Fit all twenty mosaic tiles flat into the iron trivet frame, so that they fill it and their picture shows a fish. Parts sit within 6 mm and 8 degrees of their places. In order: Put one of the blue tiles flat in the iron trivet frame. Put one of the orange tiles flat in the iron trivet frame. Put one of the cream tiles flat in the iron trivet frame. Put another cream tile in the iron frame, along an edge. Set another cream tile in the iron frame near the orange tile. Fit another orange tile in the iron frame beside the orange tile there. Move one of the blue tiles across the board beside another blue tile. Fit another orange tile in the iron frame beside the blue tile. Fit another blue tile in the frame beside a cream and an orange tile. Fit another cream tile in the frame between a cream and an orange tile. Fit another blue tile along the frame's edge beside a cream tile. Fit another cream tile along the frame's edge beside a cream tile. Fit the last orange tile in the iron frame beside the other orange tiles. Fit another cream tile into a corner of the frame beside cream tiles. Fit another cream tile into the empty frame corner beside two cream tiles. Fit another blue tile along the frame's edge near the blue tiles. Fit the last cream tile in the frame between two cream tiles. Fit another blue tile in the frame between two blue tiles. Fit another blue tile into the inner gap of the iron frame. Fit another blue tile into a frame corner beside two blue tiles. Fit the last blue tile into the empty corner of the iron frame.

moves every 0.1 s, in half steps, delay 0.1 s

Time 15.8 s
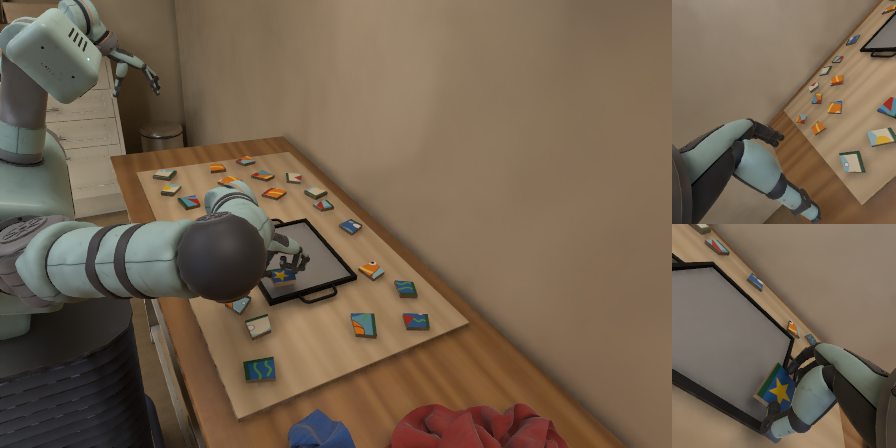C533 R488642418500600499592500539027t513512591i513566592m506538552e477572339 L380596537500600500413500451080t513510603i518411604m503411605e301597523

R477498533502440501500e501510494
R477498533502440501500e501502498
R476496535502440501500e504506505
R476496535502440501500e508510511
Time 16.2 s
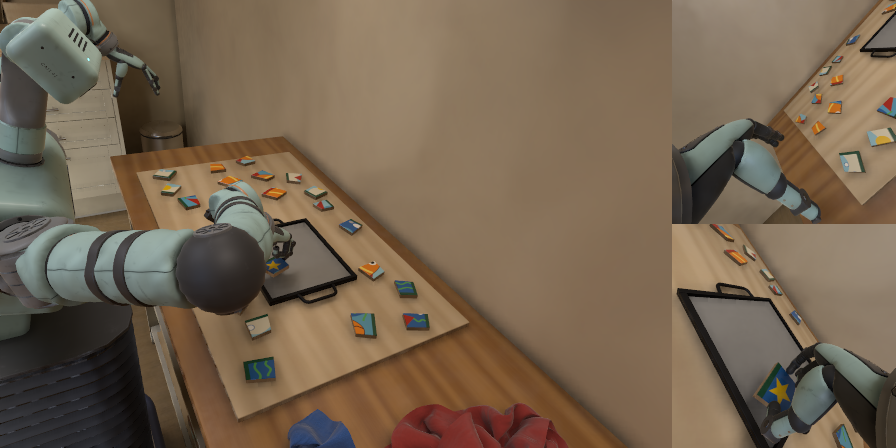C533 R483642425501600499565500576027t513512591i513566592m506538552e477574337 L380596537500600500413500451080t513510603i518411604m503411605e301597523

R477498533502440501500e508506518
R476498532501442503500
R475498534501442503500
R476498535502440501500
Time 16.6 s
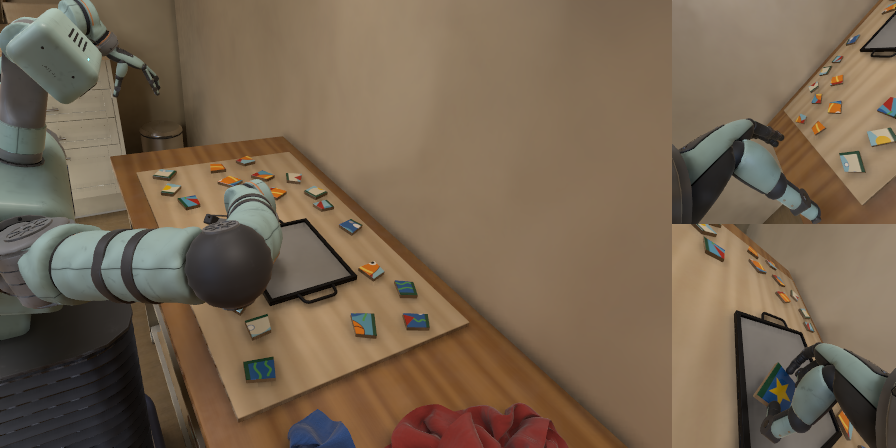C533 R478642433500600499525501597027t513512591i513566592m506538552e479575340 L380596537500600500413500451080t513510603i518411604m503411605e301597523

R477498533500440500500
R477498533500440500500
R478500531503442499500
R477506529503446499500
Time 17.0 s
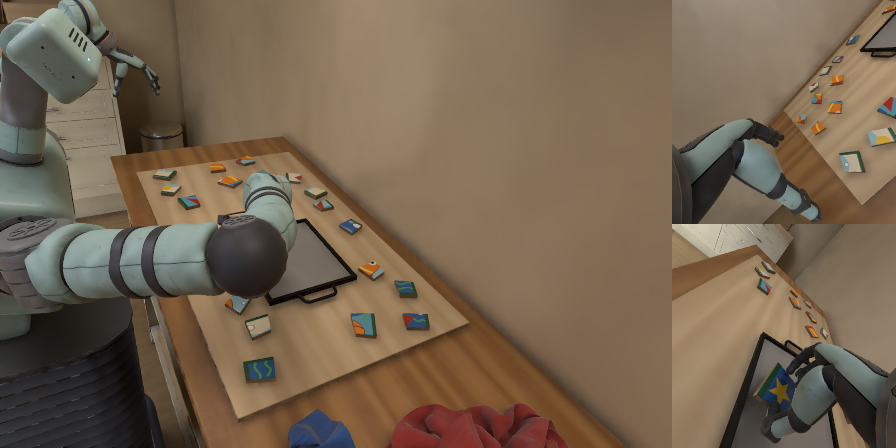C533 R473642441500600499480501598027t513512591i513566592m506538552e483579349 L380596537500600500413500451080t513510603i518411604m503411605e301597523

R484512521500460500500
R489514512500476500500
R494508503502488501500
hold
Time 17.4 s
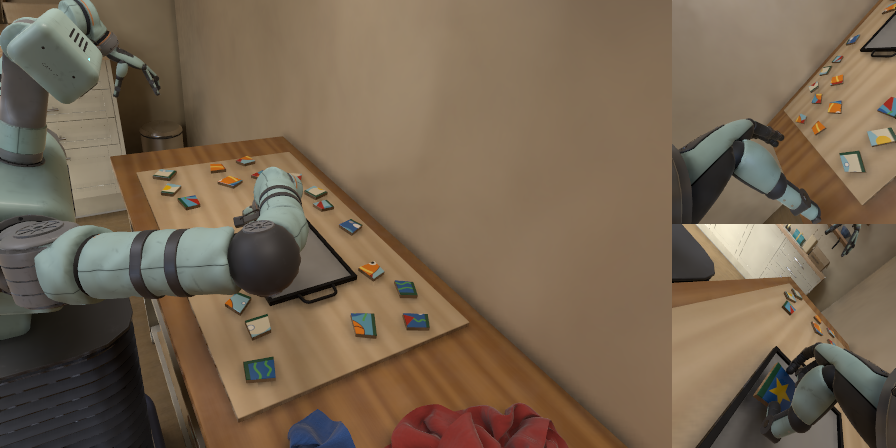C533 R469644447500600499451500587027t513512591i513566592m506538552e486585356 L380596537500600500413500451080t513510603i518411604m503411605e301597523

hold
R499498497
hold
hold
R500502496498500499500
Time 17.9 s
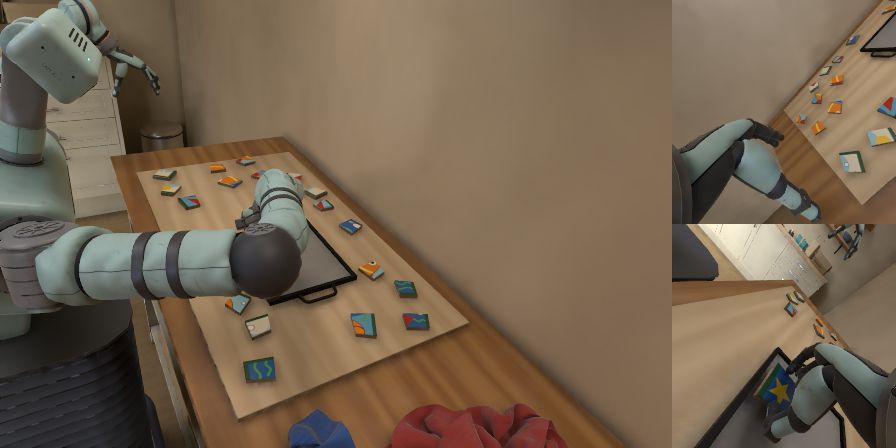C533 R469645447500600500449500586027t513512591i513566592m506538552e486586357 L380596537500600500413500451080t513510603i518411604m503411605e301597523

R500508496
R499514497
R499518497
R501514498501498498500
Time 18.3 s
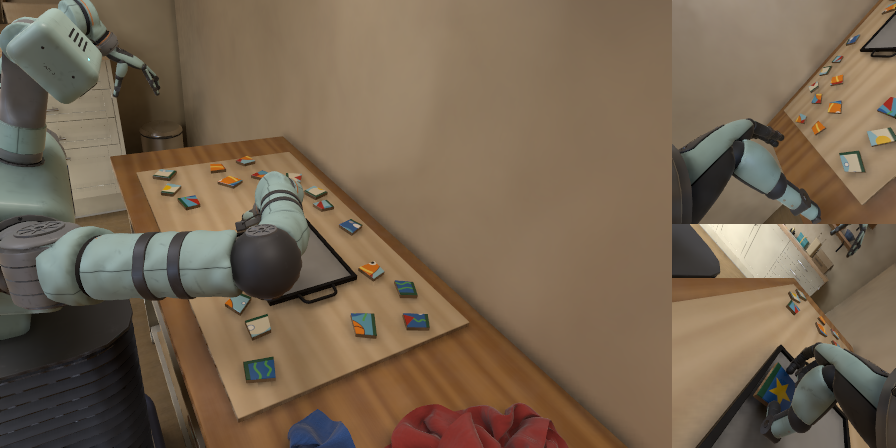C533 R469647447500600499449501586027t513512591i513566592m506538552e486587357 L380596537500600500413500451080t513510603i518411604m503411605e301597523

R499506497
R499502497
R499498497
hold
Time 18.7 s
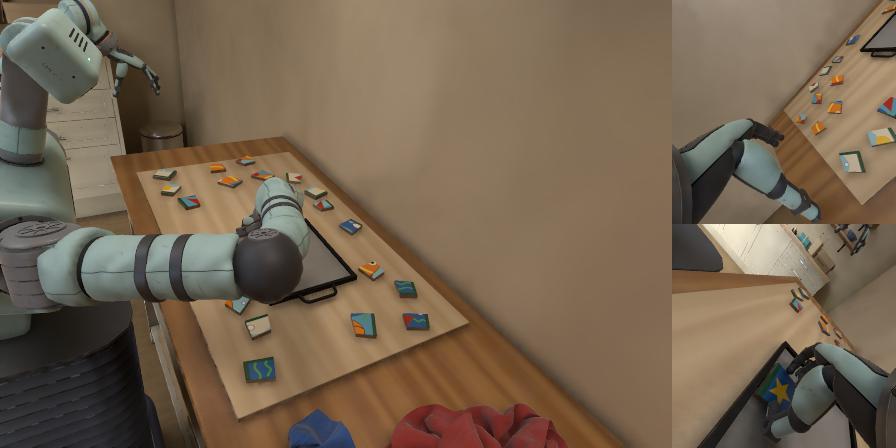C533 R469650447501600499448501586027t513512591i513566592m506538552e487588357 L380596537500600500413500451080t513510603i518411604m503411605e301597523

hold
Rt500504499i501496499
Rt499500500i500499500
Rt499499500i500501500
Rt499498500i500502500
Rt500498500
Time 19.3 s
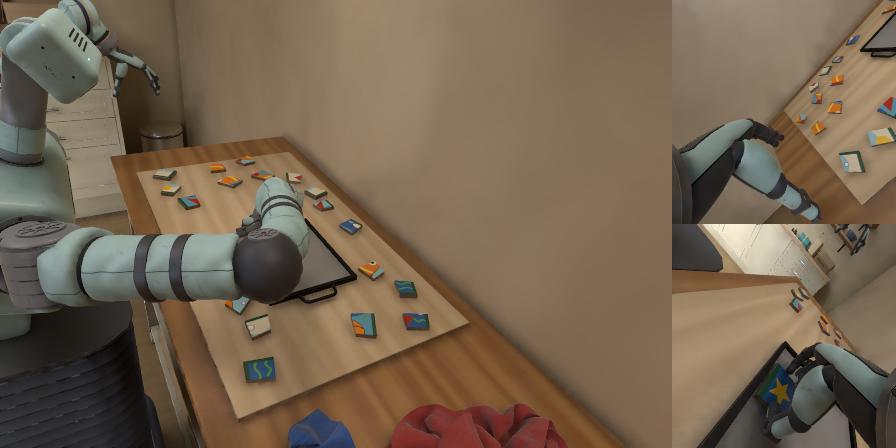C533 R469650447501600499448501586029t512511591i513567592m506538552e487588357 L380596537500600500413500451080t513510603i518411604m503411605e301597523

Ri500502500m500499502
Rm500499505
Rm500500506
R499494497m500500505
R499488497m500500505
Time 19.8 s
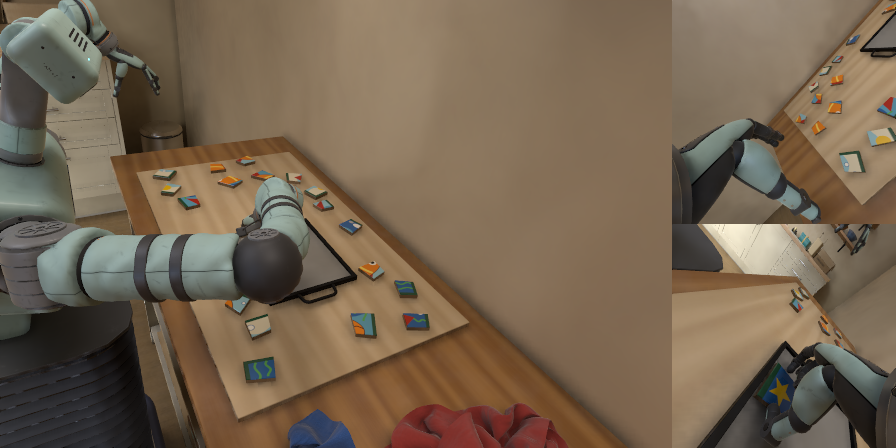C533 R469650447501600499448501586030t512510591i513569592m506537557e487588357 L380596537500600500413500451080t513510603i518411604m503411605e301597523

R503480490500502500500m500499504
R510474478500504500500
R525470459500508500500e490482460
R540470435500512500500e483480436
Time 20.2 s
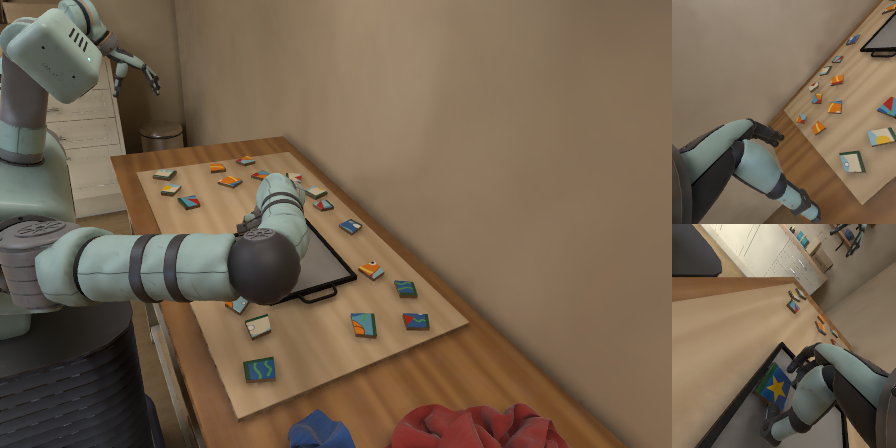C533 R471646443501600499450501587030t512510591i513569592m506536562e486587354 L380596537500600500413500451080t513510603i518411604m503411605e301597523

R549472419500516500500
R553478415500518500500
R556484414500516500500
R554492413500516500500
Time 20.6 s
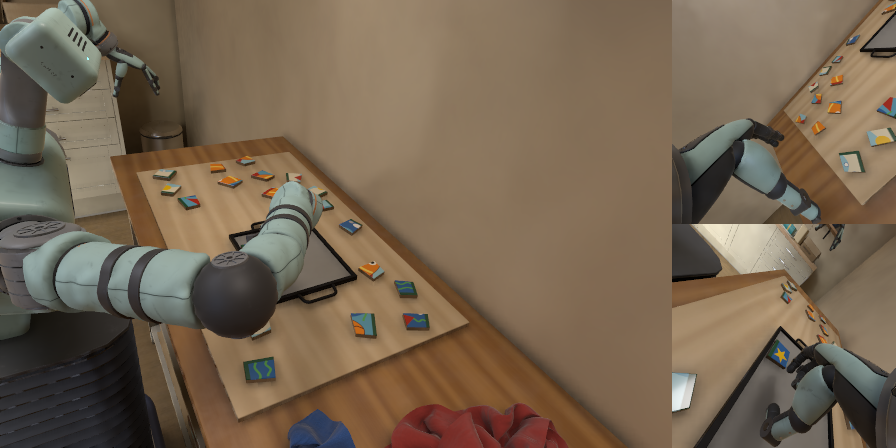C533 R483640426501600500462500592030t512510591i513569592m506536562e481583338 L380596537500600500413500451080t513510603i518411604m503411605e301597523

R553496415499518502500
R553496415497516501500
R555498416498516499500
R554498413500518500500
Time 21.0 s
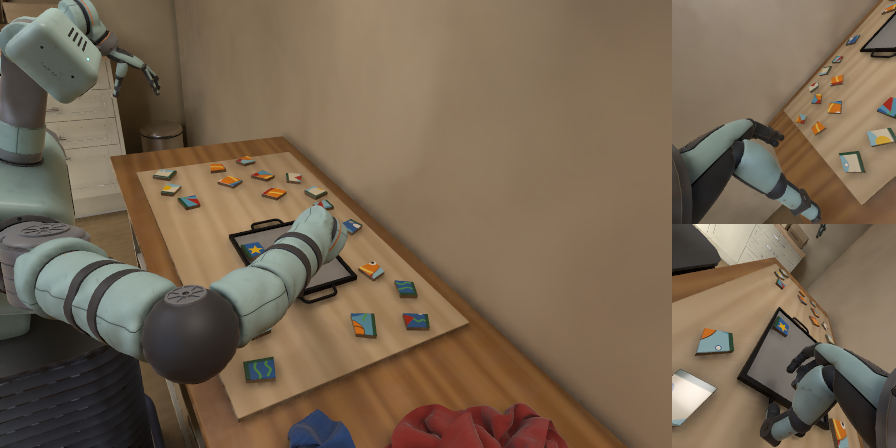C533 R495640407500600500474500596030t512510591i513569592m506536562e473584323 L380596537500600500413500451080t513510603i518411604m503411605e301597523

R554496413500518500500
R555492416498516499500
R552490417498516499500
R550488420500516500500
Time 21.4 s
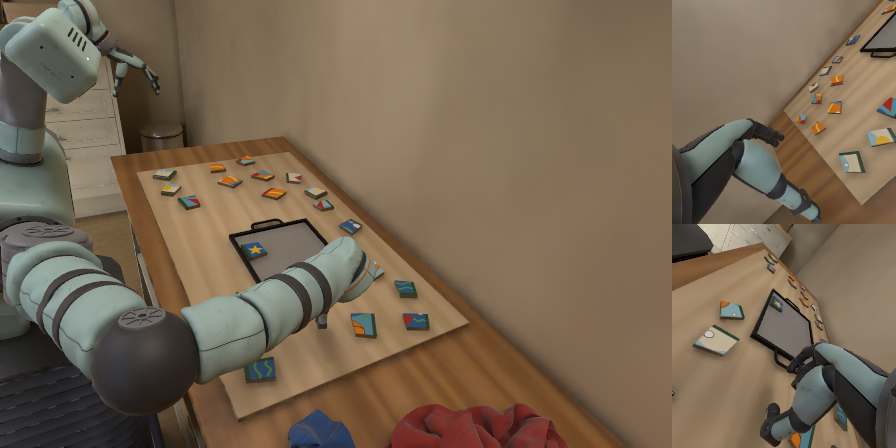C533 R507639389500600500486500599030t512510591i513569592m506536562e465583314 L380596537500600500413500451080t513510603i518411604m503411605e301597523

R541488433500514500500
R528492454498510499500
R515494476
R505496491
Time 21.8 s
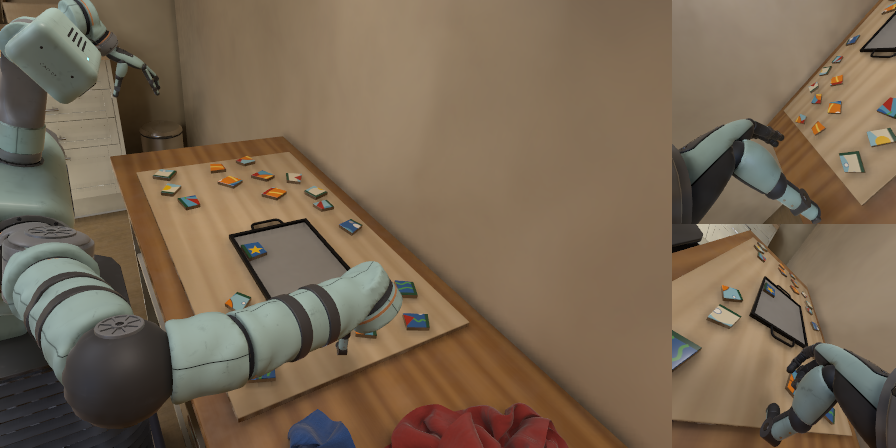C533 R515638376500600500496500600030t512510591i513569592m506536562e461583311 L380596537500600500413500451080t513510603i518411604m503411605e301597523

hold
hold
Lm500501500
R498496499 Li498500500m500513500
Li497500500m500540488
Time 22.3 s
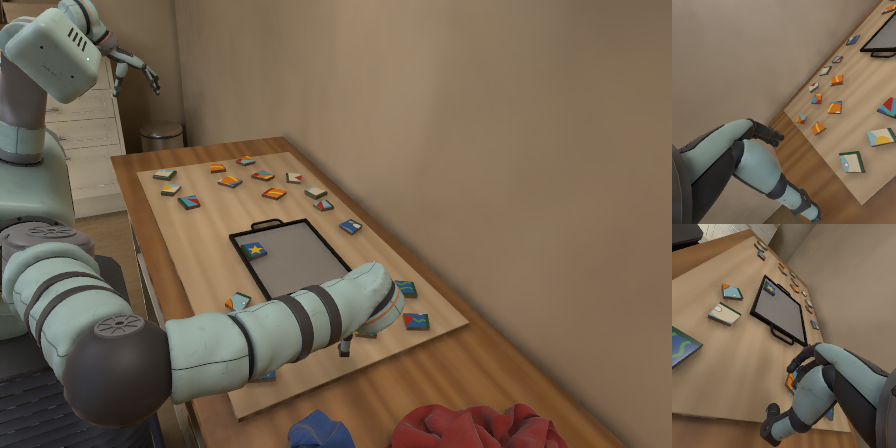C533 R516638375500600499496501600030t512510591i513569592m506536562e461583311 L380596537500600500413500451080t513510603i518411604m503411605e301597523

Li496500500m501547471
Li497500500m502537460
Li498500500m502517468
hold
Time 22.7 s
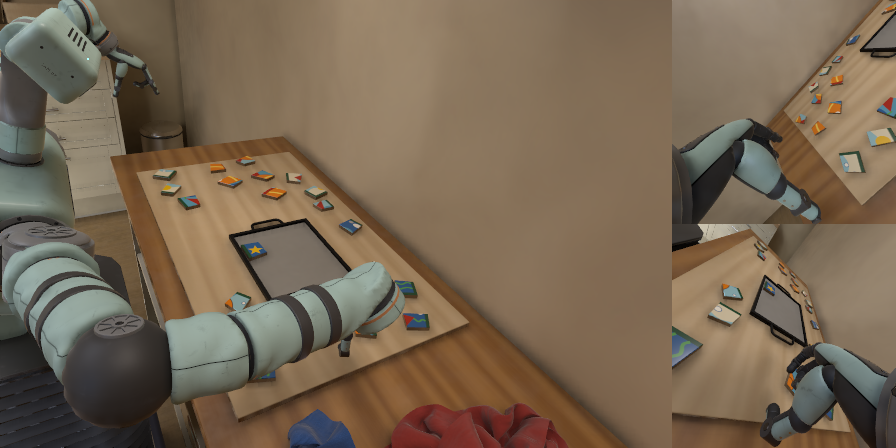C533 R516638375500600499496501600030t512510591i513569592m506536562e461583311 L380596537500600500413500451062t513510603i514411604m505461573e301597523

hold
Lm500500498
hold
L500500500498500499500
L503504504496498498500e506508506
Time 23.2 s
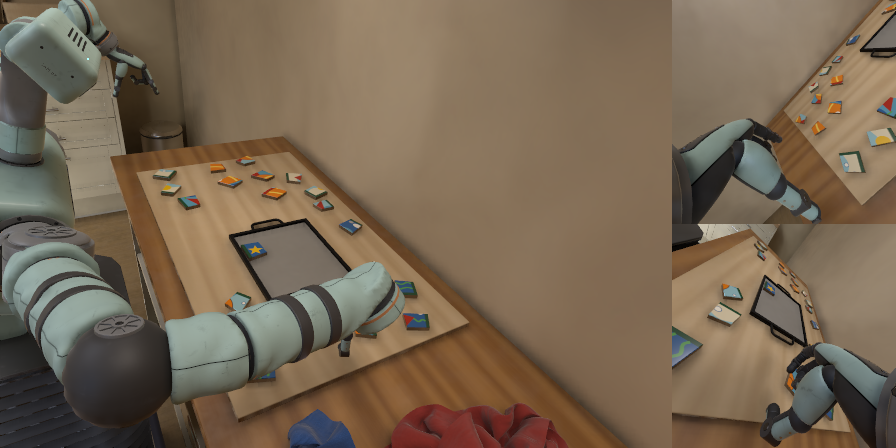C533 R516638375500600499496501600030t512510591i513569592m506536562e461583311 L380596537500600500413500451061t513511603i513411604m505463563e301597523

L506508506495496497500e509516509
L510514508491494495500e512520511
L516520509488494493500e514524512
L522524510485494494500e521524516
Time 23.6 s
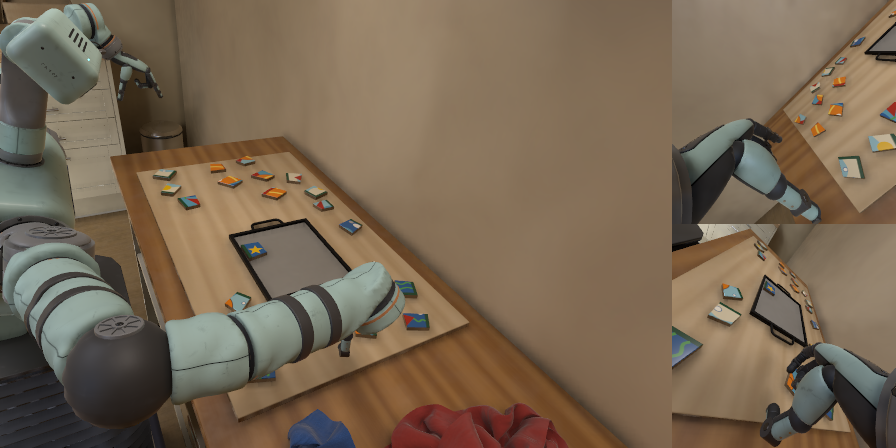C533 R516638375500600499496501600030t512510591i513569592m506536562e461583311 L383599538503600494415500448061t513511603i513411604m505463562e302600525

L528528511485492494500e528528520
L535532510483492493500e531534522
Re503494504 L542534507481494494500e537536525
L551536503481494494500e546536525
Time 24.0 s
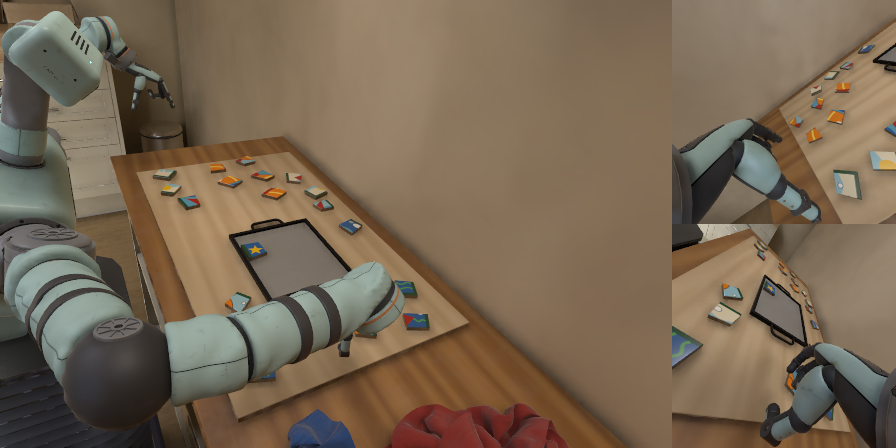C533 R516638375500600499496501600030t512510591i513569592m506536562e461583310 L390607540508598482417496444061t513511603i513411604m505463562e307606529

L561536497481494494500e550530525
L568540492481496497500e558536527
L578536486482498499500e571528529
L586532476484498500500e576522528
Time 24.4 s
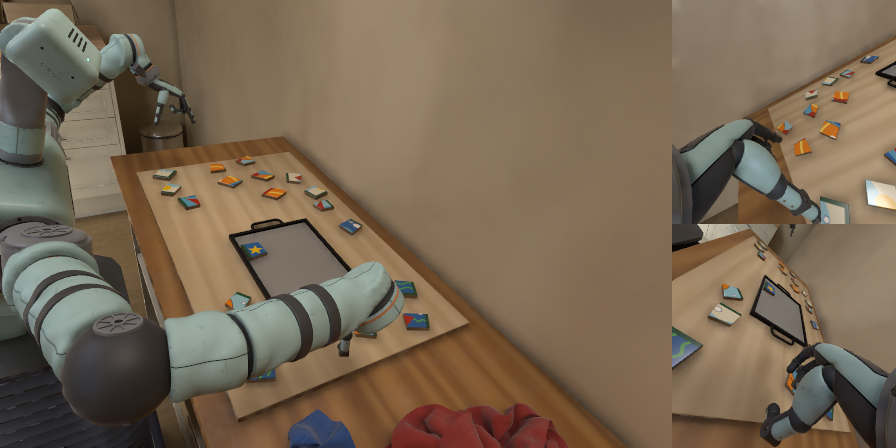C533 R516638375500600499496501600030t512510591i513569592m506536562e461582311 L405616539511594467419489442061t513511603i513411604m505463562e318614534

L590530469486498501500e584514525
L589526462489500503500e586506522
L587520457495500504500e590496519
L587516454499500506500e589488517
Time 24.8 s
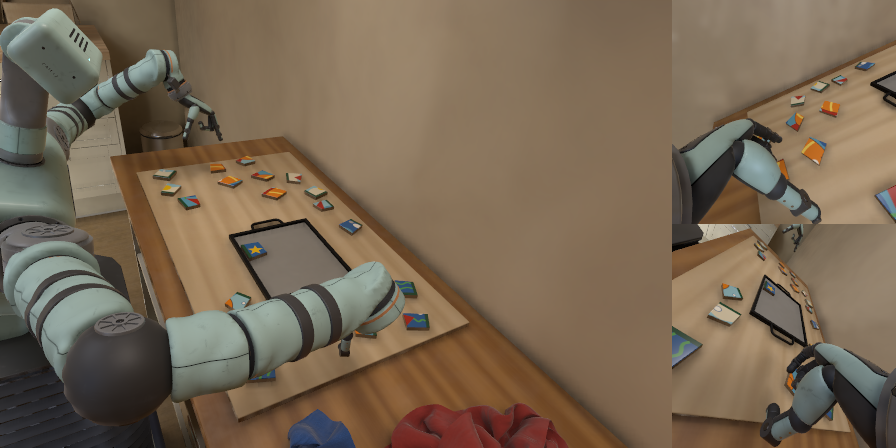C533 R516638376500600499496501600030t512510591i513569592m506536562e461582311 L425622532508591459420481443061t513511603i513411604m505463562e336616540

L583512452503500506500e587478511
L575508454508500507500e583468507
L567504457511498506500e579460502
L560502462513498505500e572456498
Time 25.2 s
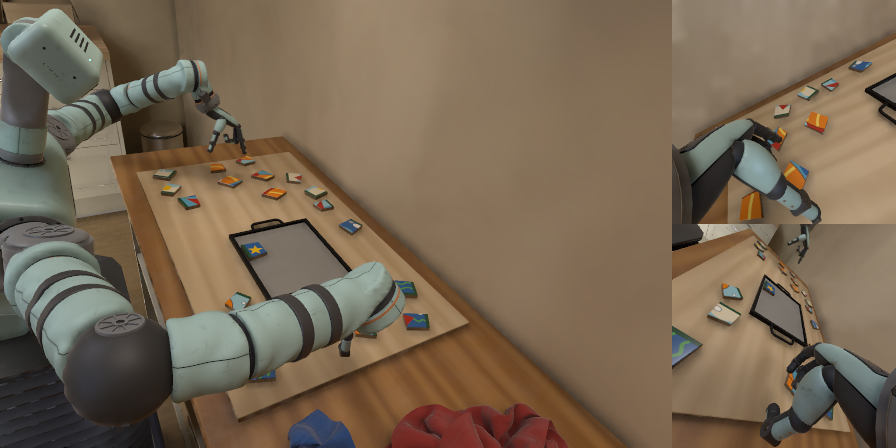C533 R516638375500600499496501600030t512510591i513569592m506536562e461582310 L443626522501592462422477442061t513511603i513411604m505463562e355610543

L551496469518496505500e566446492
L545494477520494504500e558446490
L535492485520492502500e548446487
L529490493520492502500e539450487
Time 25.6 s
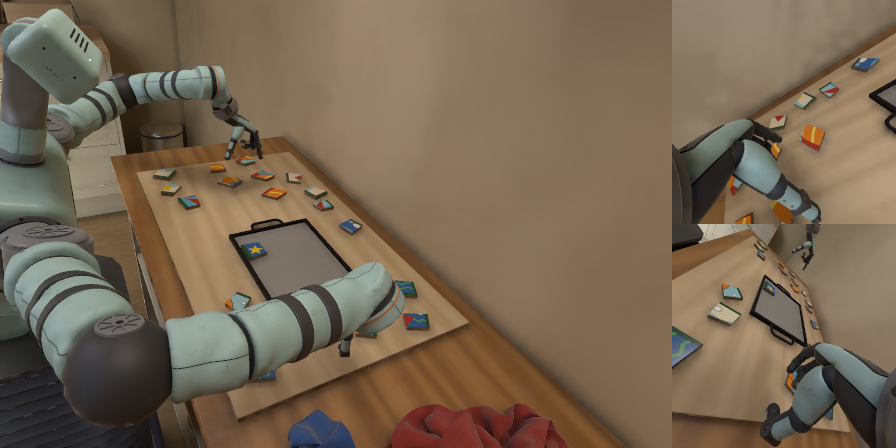C533 R516638375500600499496501600030t512510591i513569592m506536562e461582310 L454626516498597475425482437061t513511603i513411604m505463562e369598541

L522486501521492500500e534448484
L518486505521492500500e526452485
L514482508519492499500e519456485
L509484509514492499500e517464486
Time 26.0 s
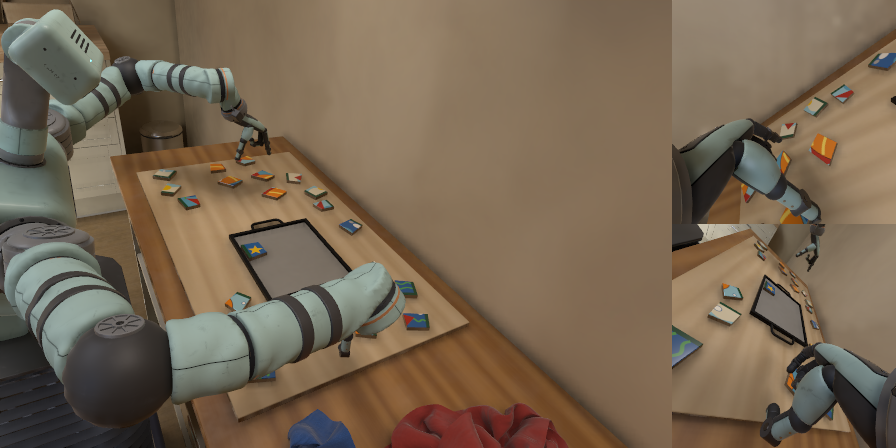C533 R516638375500600499496501600030t512510591i513569592m506536562e461582310 L460623517498600490429492430061t513511603i513411604m505463562e375586538

L504484509513494498500e510470490
L501488510510494499500e511480492
L502490508507496499500e507486492
hold
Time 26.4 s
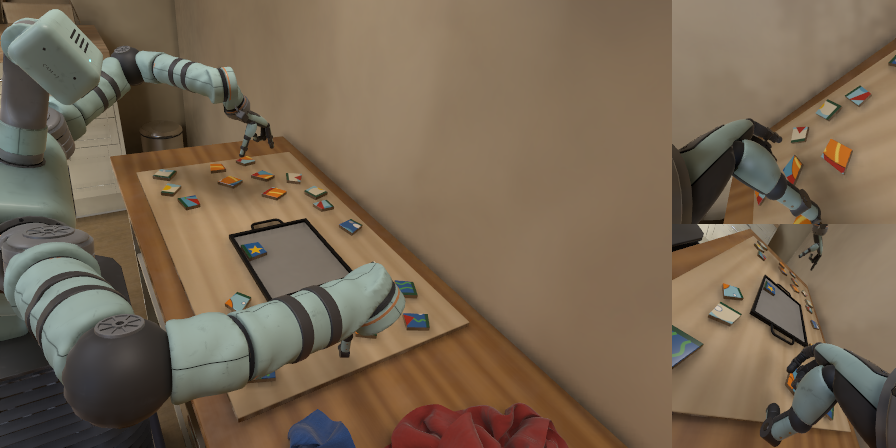C533 R516638375500600500496500600030t512510591i513569592m506536562e461582310 L461621519499600499433499426061t513511603i513411604m505463562e377579536

L497496501
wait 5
L496496500
hold
L496496500
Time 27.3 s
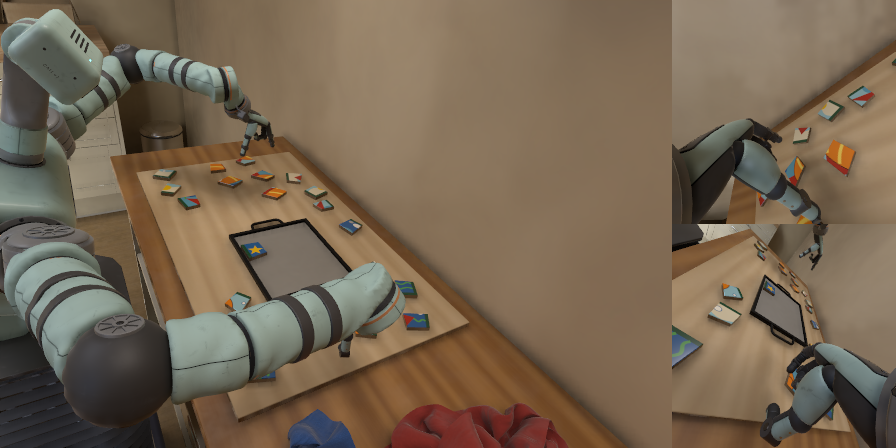C533 R516638375500600500496500600030t512510591i513569592m506536562e461582310 L462620520500600500433500426061t513511603i513411604m505463562e378578535

hold
hold
L503510499501494498500t500496501i500504501
L511528497501486498500t500492501i499509500
L524552493500478500500t500489497i500510496
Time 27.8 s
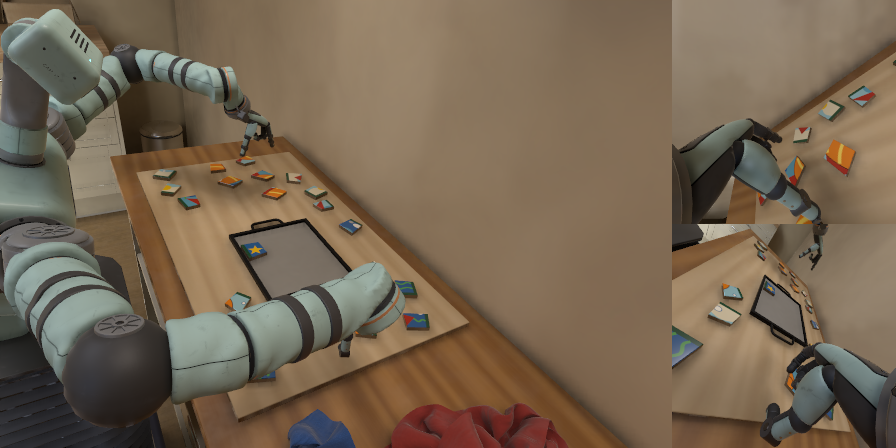C533 R516638375500600500496500600030t512510591i513569592m506536562e461582310 L462621520500600500434500425060t513510603i513412604m505463562e378578535

L534574491500470500500t500487491i500512489
L537580491500468500500t500490488i500504494
L534576491501470498500t500497494i500503494
L524556493501476498500t500498498i500502499
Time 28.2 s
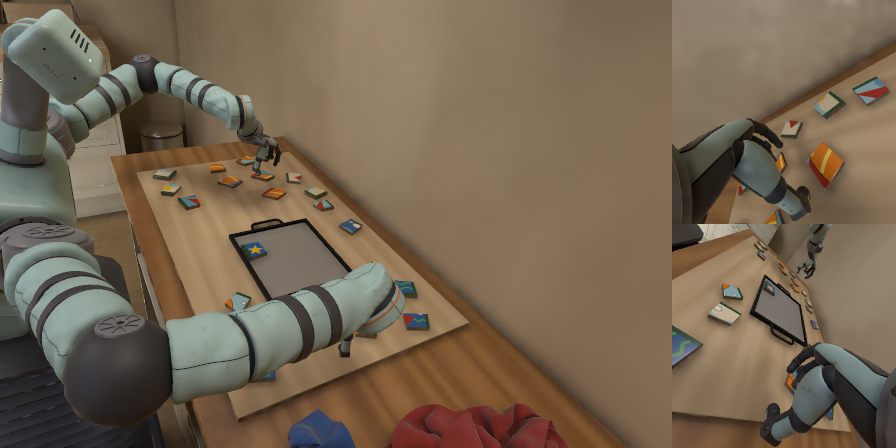C533 R516638375500600499496501600030t512510591i513569592m506536562e461582310 L469637518499600500451500413037t513495597i513427597m505463562e390583531

L512534495501484498500t500491500i501512497m500500498
L504514497t500498499i500502500m500501500
Lt500491498i500508499m500500498
Lt501487497i501512498m500500497
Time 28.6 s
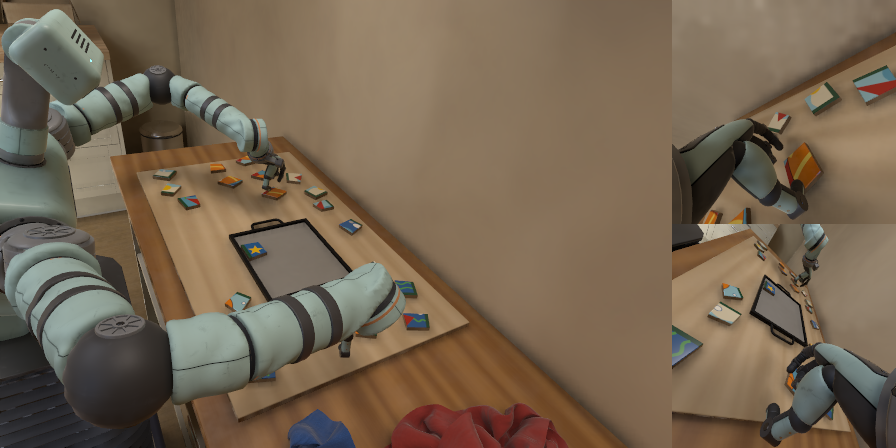C533 R516638375500600500496500600030t512510591i513569592m506536562e461582310 L473646517500600501463500407028t513489595i513433595m505463561e398587528

Lt501485497i502515496m500500497
L497500501t500507499i500493498m500500502
L497510501t499511498i498488498
L497518501t499514500i498486500
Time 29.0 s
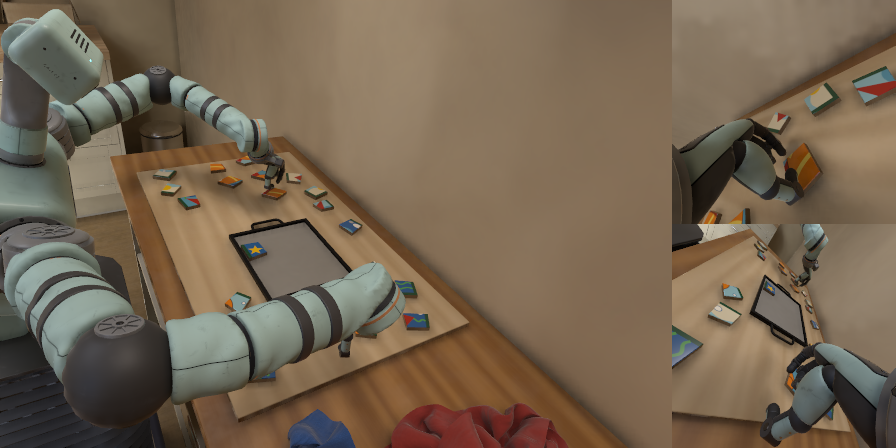C533 R516638375500600500496500600030t512510591i513569592m506536562e461582310 L473646517500600501463501407013t514479592i515443593m505464559e398587528

L497512501
Li500497501
hold
hold
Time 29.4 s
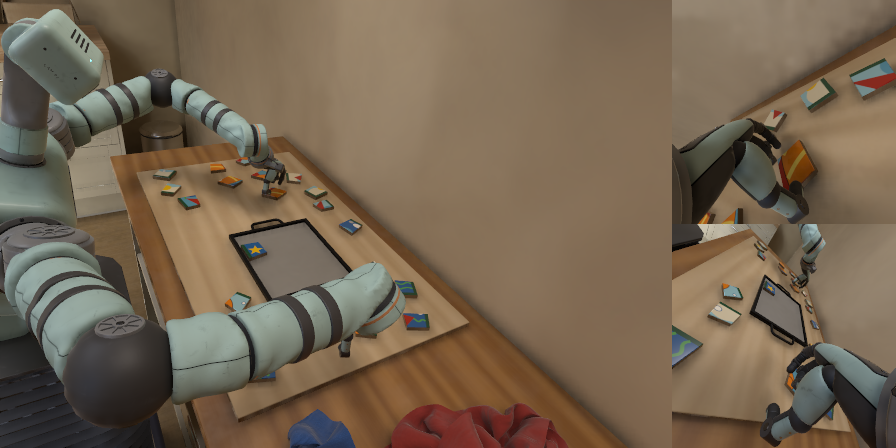C533 R516638375500600500496500600030t512510591i513569592m506536562e461582310 L473649517500600501463501407033t513492592i513429593m505463562e398589528

L498510499
L498522499497500501500
L497520501
L497508501t500497499i500503498
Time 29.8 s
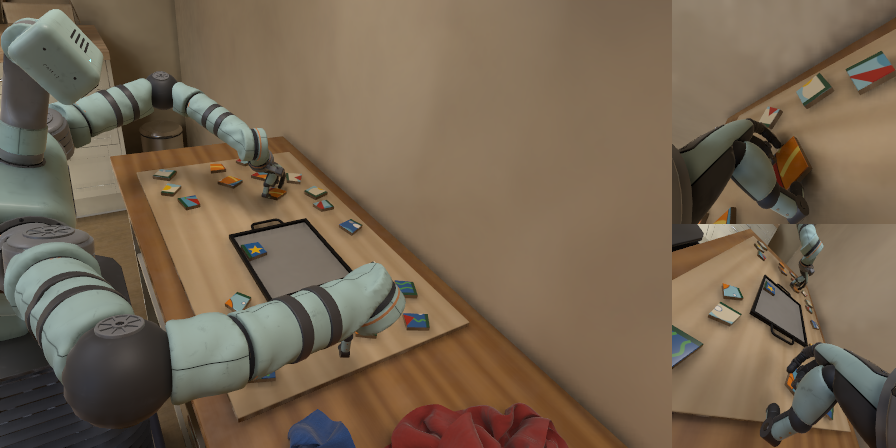C533 R516638375500600500496500600030t512510591i513569592m506536562e461582310 L473652516500600499463499407034t513492592i513429593m505463562e399591528

L496502498t500495498i500505498
hold
Lt500498500i500500499
Lt500499500i500502499
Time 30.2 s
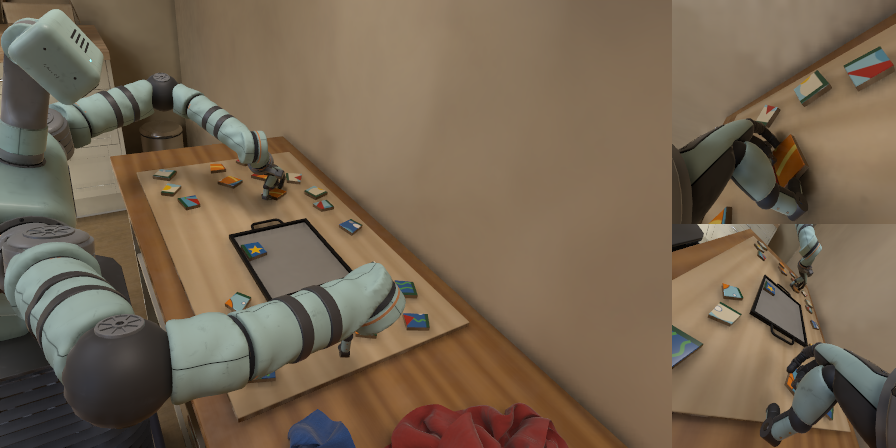C533 R516638375500600500496500600030t512510591i513569592m506536562e461582310 L473653516500600499463499407029t513489591i513431591m505463562e399591528

Lt500497500i501505499m500500497
L497496501t500495499i501507499
L497494501
L497492501t501493499i501508499m500500497
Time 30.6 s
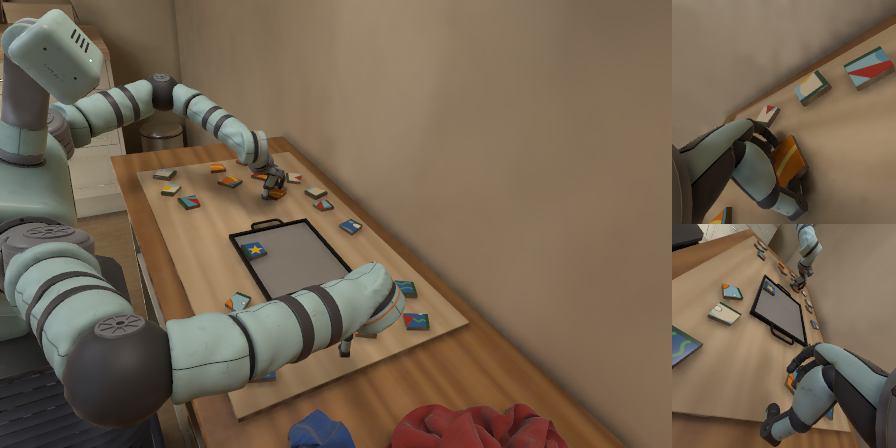C533 R516638375500600500496500600030t512510591i513569592m506536562e461582310 L473653516500600499463499407028t513489591i513432591m505463560e399591528

L497490501
L497488501m500500497
L497482501m500500497
L498478499501502498500
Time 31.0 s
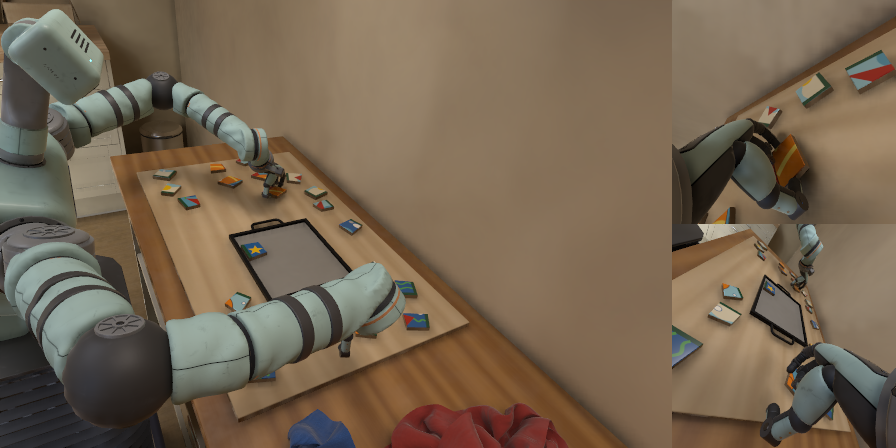C533 R516638375500600500496500600030t512510591i513569592m506536562e461582310 L473652516500600499463499407028t513489591i513433591m505463557e399591528

L500474491501510498500
L504470480500520500500m500500498
L509468462500536500500
L514472446500550500500
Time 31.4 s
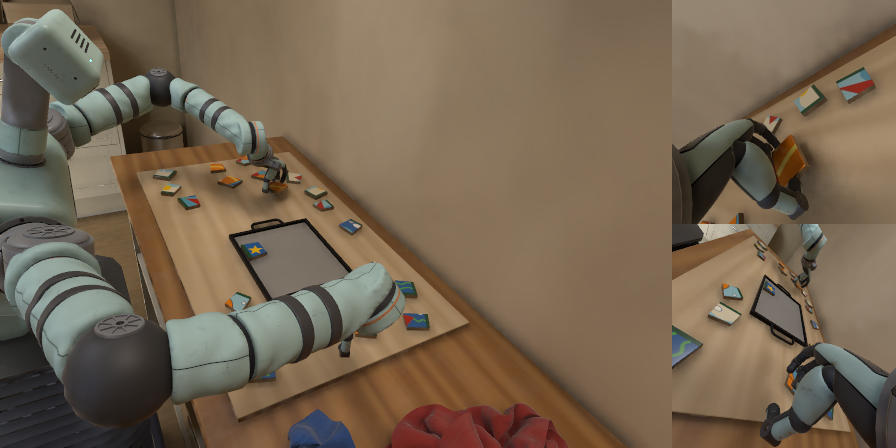C533 R516638375500600500496500600030t512510591i513569592m506536562e461582310 L475646513500600500452500412028t513489591i513433591m505463554e398589528

L515480440500558500500
L517488439500562500500m500499499
L518492437498562499500
L517496436498562499500
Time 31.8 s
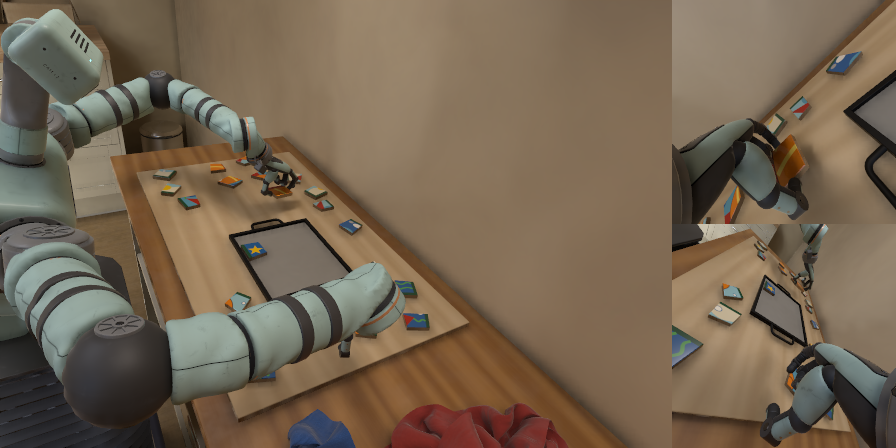C533 R516638375500600500496500600030t512510591i513569592m506536562e461582310 L479643499499600500419500442028t513489591i513433591m505463553e398590529

L517496436498562499500
L519498435498562499500
L519498435498562499500
L517498436498562499500
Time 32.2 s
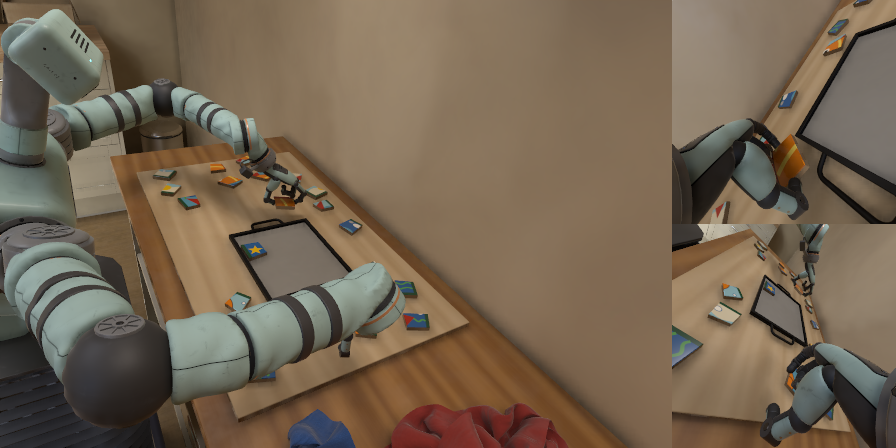C533 R516638375500600500496500600030t512510591i513569592m506536562e461582310 L483643485499600500401499486028t513489591i513433591m505462553e400595528

L517496436498562499500
L518498437498562499500
L518498437498562499500
L517496436498562499500
